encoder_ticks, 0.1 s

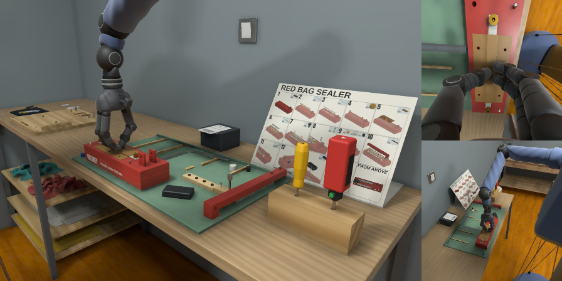R joints 85 15 -117 112 -65 -15 -6, 556 32 95, 0 -1 -100, -98 -19 0, 1, tips 0 -12 176, 15 11 178, -15 12 178. Torso joints 899. Camera 260 -917 406, 54 79 -30, 82 -57 0
3013,2214,712,3319,1307,1875,1981,1,0,-12,176,15,11,178,-15,12,178,899

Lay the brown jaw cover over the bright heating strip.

3013,2214,712,3319,1307,1875,1981,12,0,-18,176,15,16,178,-15,17,178,899
